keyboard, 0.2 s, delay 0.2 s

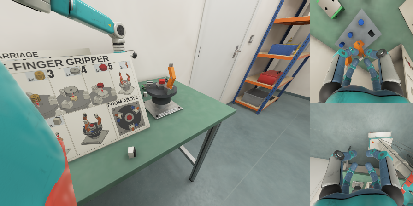R 457 -3 -84, 0 100 0, -100 0 4, 33, tips 0 -23 123, 23 0 123, 0 23 123, -23 0 123. L -190 195 616, -1 100 0, 49 0 -87, 22, tips 0 18 123, 18 0 123, 0 -18 123, -18 0 123. Base. Head 44 33. Camera 319, 0 55 84, 100 0 0

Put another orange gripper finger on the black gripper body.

L> x11
